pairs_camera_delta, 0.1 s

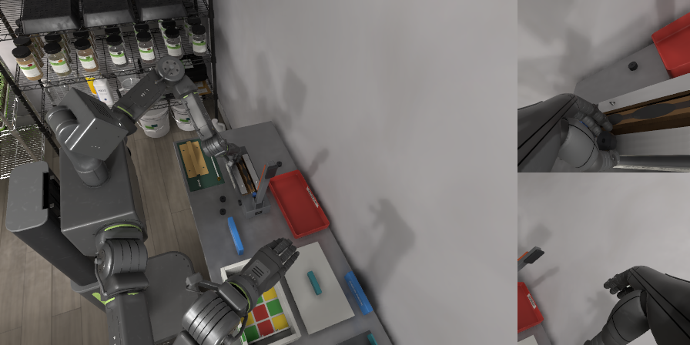R 23 184 658, 27 22 94, 60 -80 2, 81, tips 13 -10 103, 18 89 104, 3 90 105, -11 90 102, -24 88 86. L -105 -44 1325, -7 60 80, -62 60 -50, 24, tips 11 -21 104, 20 -57 105, 4 -58 105, -9 -35 48, -18 -35 43. Base. Camera 1978, 7 -59 -80

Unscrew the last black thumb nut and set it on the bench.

R: position x=-1 y=-1 z=+0 rotation rx=-0.1 ry=+0.0 rz=+0.0 | L: position x=-2 y=+0 z=+0 rotation rx=-2.5 ry=+21.6 rz=+29.3 grip=+7 thumb thumb_x=+1 thumb_y=+3 thumb_z=+0 index index_x=+0 index_y=-4 index_z=+0 middle middle_x=+1 middle_y=-3 middle_z=+0 ring ring_x=+0 ring_y=+1 ring_z=+5 little little_x=+0 little_y=+1 little_z=+3 | base forward=+0 left=+0 turn_left=+0.0
